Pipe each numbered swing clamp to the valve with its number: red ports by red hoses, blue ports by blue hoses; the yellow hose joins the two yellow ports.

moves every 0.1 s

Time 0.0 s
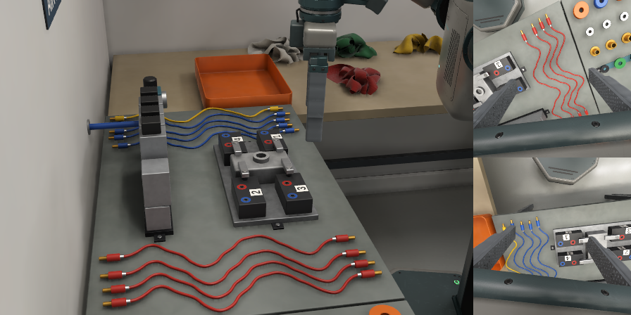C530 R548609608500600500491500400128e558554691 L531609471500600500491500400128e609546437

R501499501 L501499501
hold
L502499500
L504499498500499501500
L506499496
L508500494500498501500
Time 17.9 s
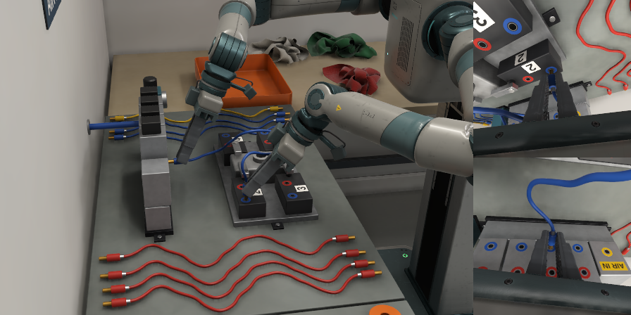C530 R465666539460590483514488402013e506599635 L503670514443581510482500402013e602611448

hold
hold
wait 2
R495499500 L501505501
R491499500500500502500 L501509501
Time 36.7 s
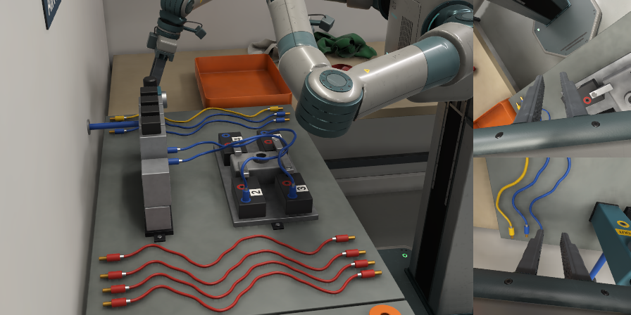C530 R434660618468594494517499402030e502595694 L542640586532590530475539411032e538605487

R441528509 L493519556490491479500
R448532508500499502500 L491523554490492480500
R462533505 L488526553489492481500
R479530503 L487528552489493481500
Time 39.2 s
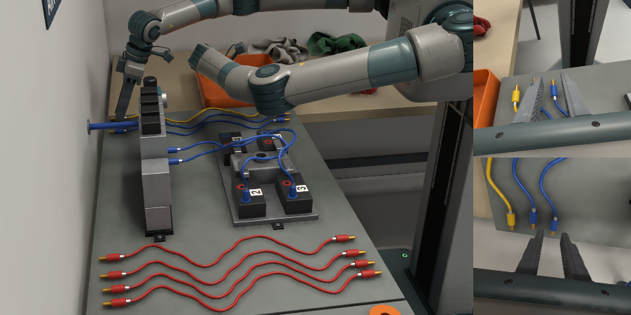C530 R413676621466594493518500402030e500605681 L528675640581557514517500401032e519629559

hold
R502500500500500500494 L501500499500500500492
R501506499 L502506499e500501502
R501514498501501500500 L503513500e502505503
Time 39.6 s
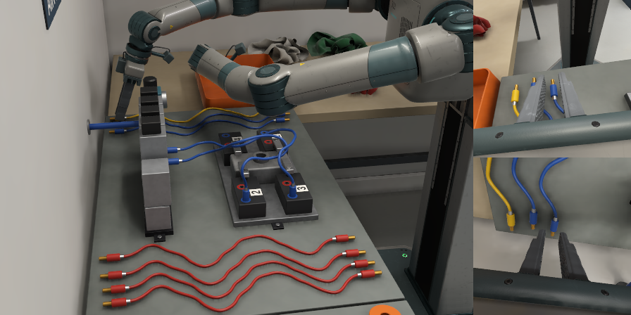C530 R413677621466594493518500402024e500606681 L528676640581557514517500401024e519629559

R501524497 L504522501e504510504
R501529497 L504527501500499500500e505515506
R501526498 L503525500e505514505
R501518499 L502518500
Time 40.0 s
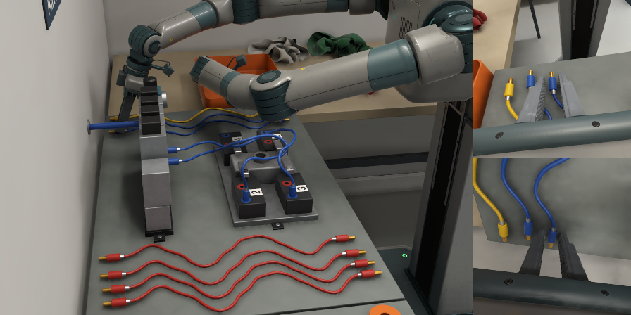C530 R413687620467594494517500402024e500610678 L529685640581557515518500402024e521633560

R501509500 L501509499
hold
hold
hold
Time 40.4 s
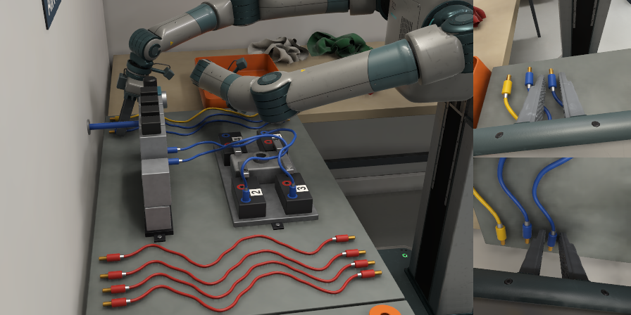C530 R413688620466594494517500402024e501612678 L528687640581557515518500402024e521634560

R502500500500500500476 L501500499500500500476
hold
hold
R501500500
hold
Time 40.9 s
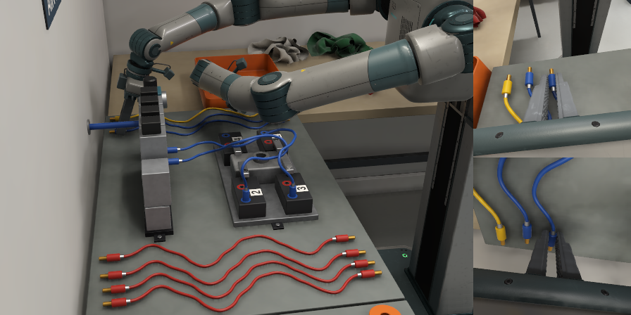C530 R413688620466594494517500402013e501612678 L528687640581557515518500402013e521635560

hold
L501492499
R502499500 L502484498500500501500
R504494502 L504472494499500505500
R508487504 L507466488497500509500
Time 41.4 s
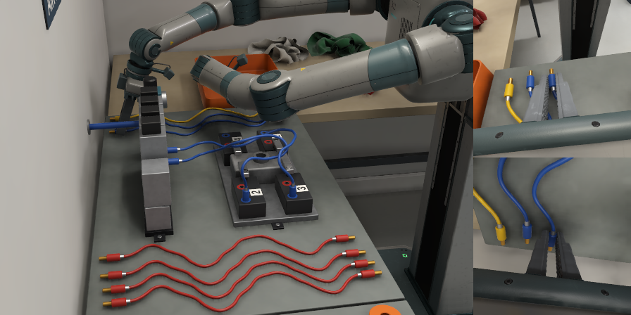C530 R413688620466594494517500402013e501612678 L529683640580558514518500402013e520632558

R515474507 L510468481496499515500
R523463508 L513477475494499519500e492464460
R533457506 L514486471494498522500e494464458
R542456502 L515491470493498523500e496463462
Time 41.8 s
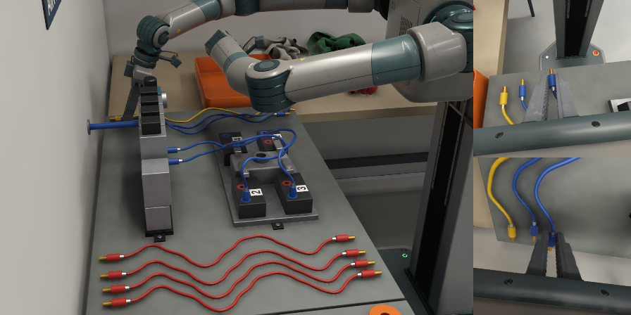C530 R419678623466594494517500401013e501605688 L532674633566575511520497402013e517621545

R549457498 L514492470493498523500e498465466
R553458494 L513492470493499523500e499463472
R555459491 L512491470493499523500
R556460488 L511490470493499523500
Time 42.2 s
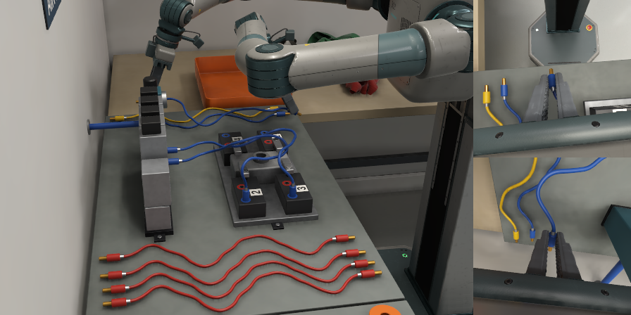C530 R436664622465594494517500402013e503597699 L537672623543590505523495403013e517608535

R555461481 L509490470493498523500
R552464473 L506489470493498523500
R548469463 L500488470493498523500
R543474454 L496487471493499523500
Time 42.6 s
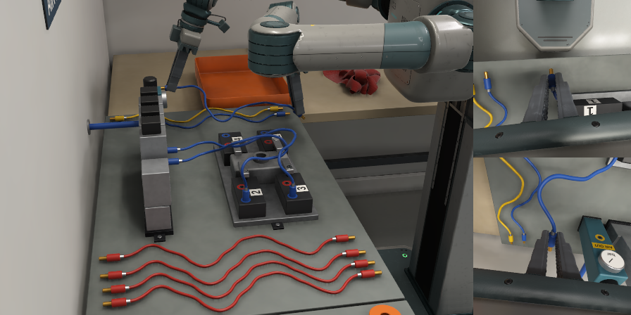C530 R453652614466594494517500401013e504589699 L539669613516599498527494404013e518594530

R536481446 L489486472493499524500
R530486440 L483485473494499524500
R524491436 L473483474494498524500
R520494435499501500500 L463481476494498523500
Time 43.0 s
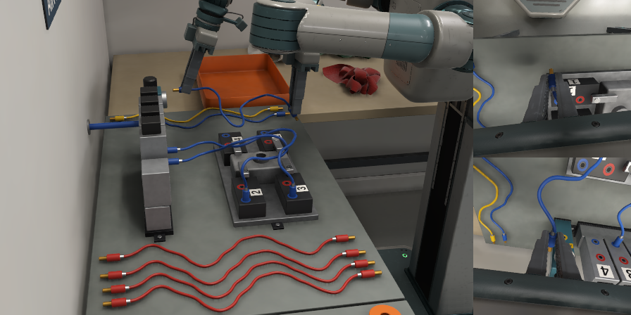C530 R464647595466594495517500402013e501585683 L533664603488599491530495405013e519583530

R516498434 L449479478494498523500
R514504436 L439478481495499522500
R506520446 L431477485496499521500e507482488
R498535459 L429479487497499519500e507485489
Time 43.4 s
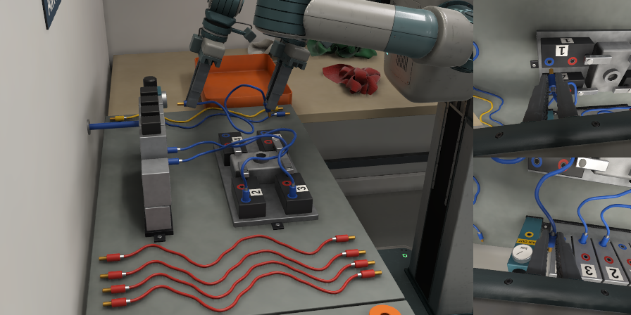C530 R468648574467594495516500401013e501586662 L514657596465592484532496405013e521575527

R491546476 L429486489497499518500
R487547489 L434498490497499517500
R489537497 L453518493498499512500
R492524501 L475535496499500507500
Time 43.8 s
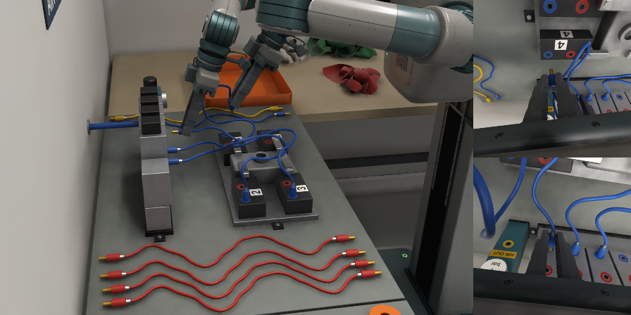C530 R465664567467594494516500401013e501595655 L492655592448583481534500406013e522574525

R497511501 L493537499e493527504
L500528501
L502514501
L502506501
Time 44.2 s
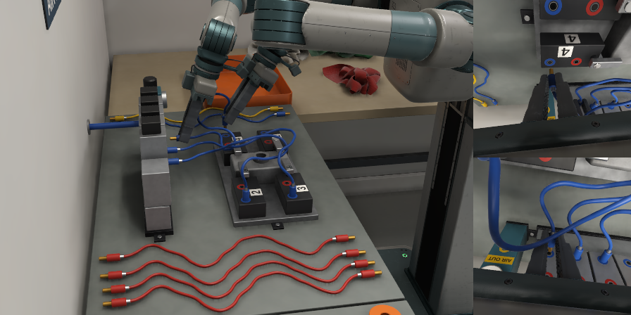C530 R464667567466594494516500401013e501597655 L489665592446582481534500406013e520581526

hold
hold
hold
hold
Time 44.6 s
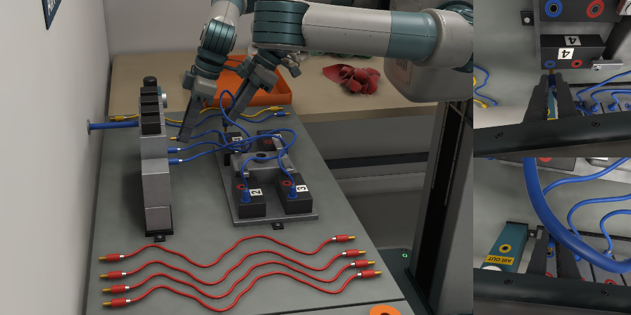C530 R464667567466594494516500401013e501597655 L490667592446582481534500406013e520582526

hold
R501499502 L501499502
hold
hold
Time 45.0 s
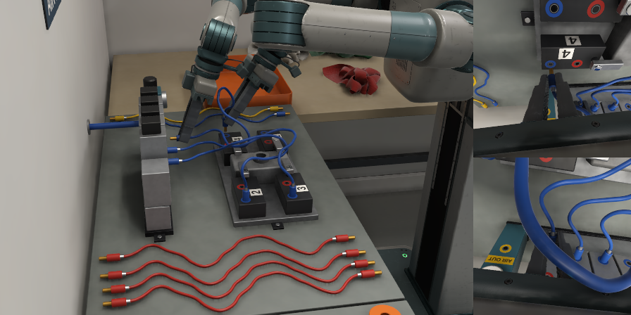C530 R464667568466594494516500401013e501597655 L490667592446582481534500406013e520582526

hold
R501499501 L502499501
hold
hold
R498500499 L501503501500500501500
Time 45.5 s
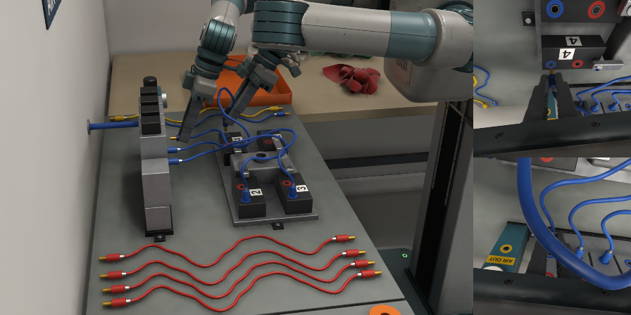C530 R464667568466594494516500401013e501597655 L490667593446582481534500406013e520582527

R495501498 L501507500500499501500
R492501498 L501509500
R492500499 L501509500
R492499499 L501508500500500501500
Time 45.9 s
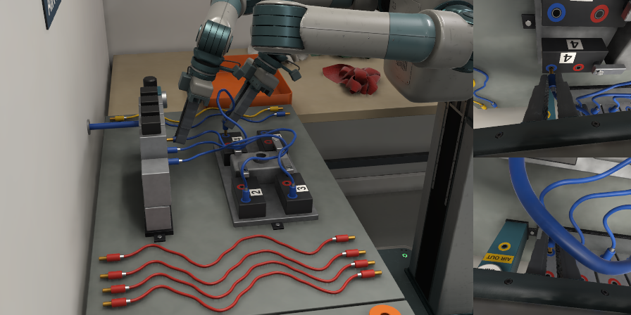C530 R461667567466594494516500401013e501597654 L490669593446582480535501406013e519584527

R493498499 L501508500
hold
R497499500
hold
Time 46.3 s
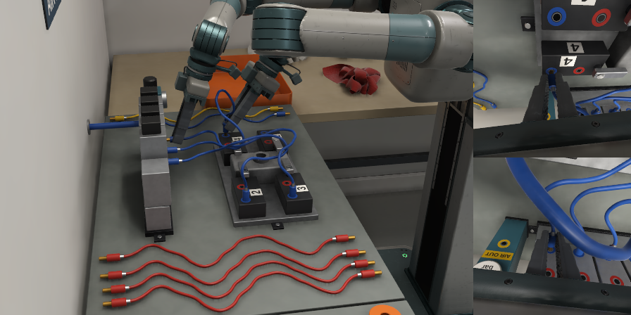C530 R460667567467594494516500401013e501597653 L490671592445581480535501406013e519586528

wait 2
R494499500 L501506501500500499500
R490499499 L501510501
R487499498500500503500 L501513501501500498500
R485500498500500505500 L501513501501500497500
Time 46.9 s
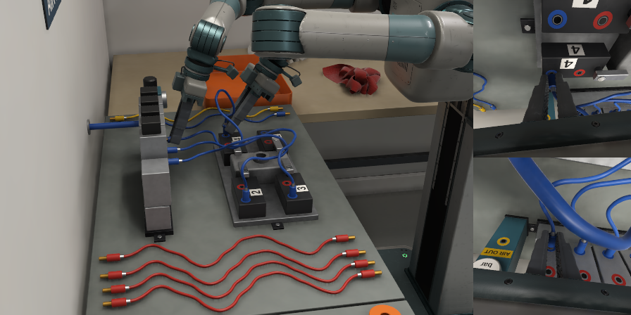C530 R458667566467594494516500401013e502598652 L490672592445581480535500406013e519587528

R483500498499500506500 L501515501
R481500498498499506500 L501518501502501495500
R480500497498499506500 L501519501
R481500498498500506500 L501516501
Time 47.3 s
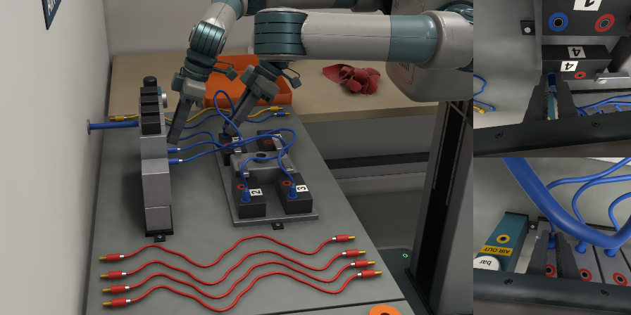C530 R457667566465594494517500401013e502598651 L490674592445581480535500406013e519589528

L501517501
R482500498 L501516501e500505498
R487499499498500504500 L501512501
R493499500499500502500 L501507501501500497500
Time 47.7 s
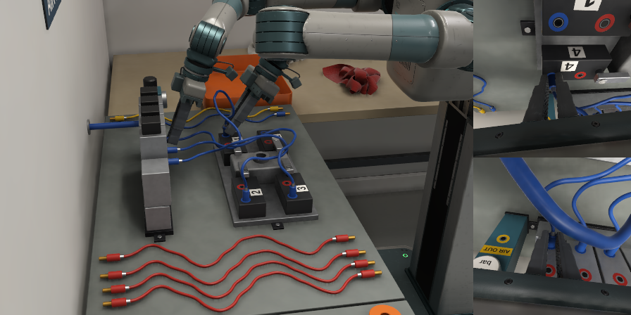C530 R457667566465594495517501401013e502598651 L490674593445581480535500406012e519588528

R498499500499500501500 L501502501501501498500
R501499501500500500500 L501499501501501499500
R502499501 L501498501
L500498501501500500500
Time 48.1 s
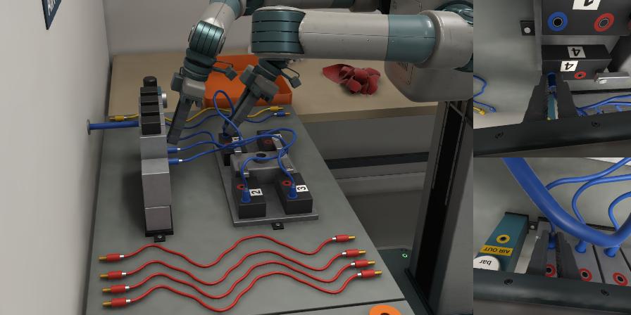C530 R457667566466594495517500401013e501597652 L490674592446582480535500406013e519587528

hold
L500498501
hold
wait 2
R502499501500500499510 L501498501500500501510
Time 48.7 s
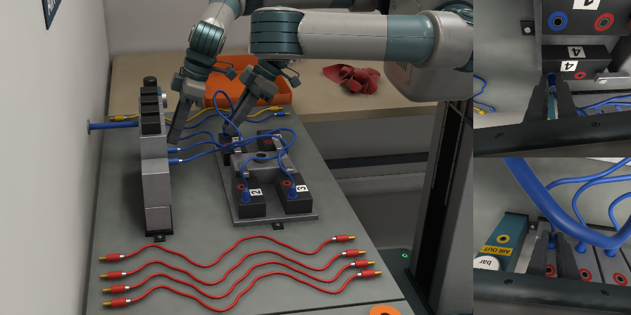C530 R457667566466594494517500401013e501597652 L490674592446582480535500406013e519587528

hold
hold
R501499500
R501498500 L501499500
